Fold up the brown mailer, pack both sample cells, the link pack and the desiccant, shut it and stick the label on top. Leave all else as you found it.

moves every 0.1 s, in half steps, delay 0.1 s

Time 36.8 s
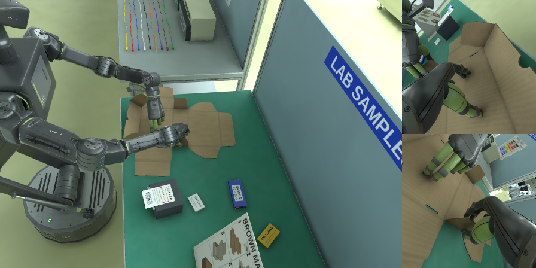C550 R502771461533594509503489599023t515527624i524565625m506566625r490540566l479539559e432705390 L468777486502600498480502598088t515506624i524402625m507404624r490460566l478461559e403745549

Rt500504500i500495500m500496500 L495530507i499499500m499495502
Rt500504500i500495500m500496500 Lm499494502
Rt500504500i500495500m500496500 Lt499498501
Rt500504500i500495500m500496500 Lm499493503
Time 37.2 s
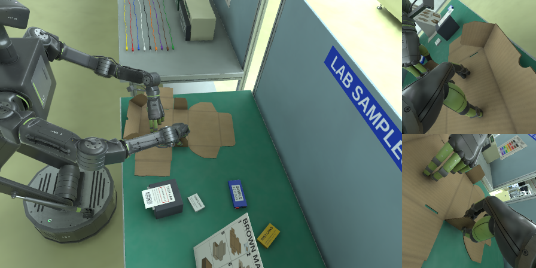C550 R502771461533594509503489599013t515532624i524559625m506561625r490540566l479539559e432705390 L468777487502600498480502598088t515506624i524401625m507404624r490460566l478461559e403745549

R503500500t500504500i500495500m500496500
Rt499504500i500495500m500496500 Lt499498500i500501500m499492502
Rt499505500i500495500m500496500 Lm499491502
Rt500505500m500496500
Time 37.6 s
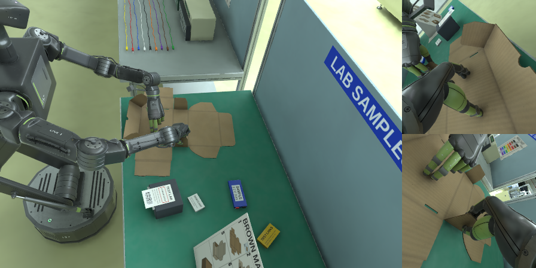C550 R503771461533594509503489599004t515536624i524553626m506556625r490540566l479539559e432705390 L468777487502600498480503598087t515505625i523402625m507404625r490460566l478461559e403745549

Rt500501500m500496500 Lt499498500m499490501
Rt500504499i499497499m500499500
Rt501511496i498494498m500497498r500501498l500500499 Lm498490501
Rt502519493i497491496m500494496r500500497l500500497e498518497 Lm498490501
